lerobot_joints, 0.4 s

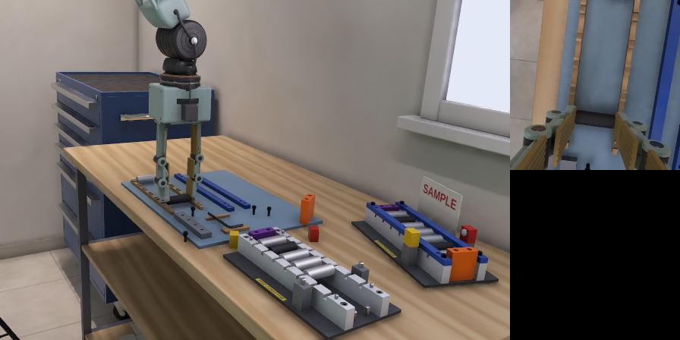R joints -5 62 84 0 34 96, 921 78 52, 0 0 -100, 100 -1 0, 55. Torso joints 264. Base. Camera 421 -951 429, 55 79 -27, 83 -56 6
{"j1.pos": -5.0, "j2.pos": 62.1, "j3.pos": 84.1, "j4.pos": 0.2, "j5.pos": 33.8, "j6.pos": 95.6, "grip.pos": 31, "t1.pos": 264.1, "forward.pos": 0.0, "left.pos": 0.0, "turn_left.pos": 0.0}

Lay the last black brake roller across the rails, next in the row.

{"j1.pos": -1.9, "j2.pos": 60.0, "j3.pos": 84.3, "j4.pos": 0.2, "j5.pos": 35.9, "j6.pos": 92.5, "grip.pos": 25, "t1.pos": 264.3, "forward.pos": 0.1, "left.pos": 0.1, "turn_left.pos": 0.0}
